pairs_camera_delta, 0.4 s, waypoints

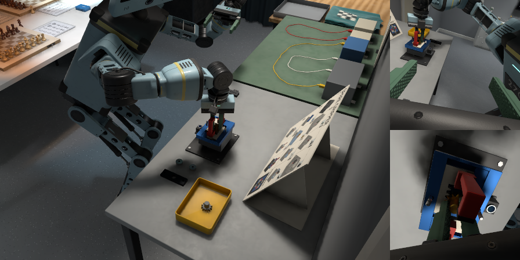R 76 -16 1197, 0 75 66, -100 0 0, 15. L 100 -439 1428, -44 73 -52, -90 -32 30, 110. Base. Camera 870, 0 -75 -66

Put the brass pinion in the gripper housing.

R: position x=+0 y=+2 z=+1 grip=+10 | L: position x=+0 y=+0 z=+0 | base forward=+0 left=+0 turn_left=+0.0
